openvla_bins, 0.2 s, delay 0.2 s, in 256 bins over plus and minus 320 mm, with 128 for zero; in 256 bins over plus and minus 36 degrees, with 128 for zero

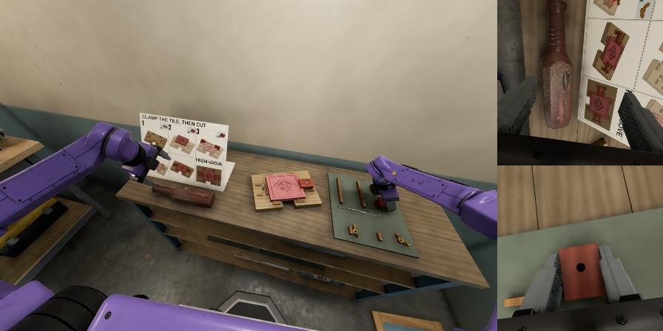R 576 149 677, 56 66 50, -24 71 -66, 43. L -319 16 590, 4 34 94, 33 -89 31, 94. Base. Camera 648, 0 -68 -73

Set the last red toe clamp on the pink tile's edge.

118 123 126 128 100 99 90 128 128 128 128 128 128 255 128 128 128
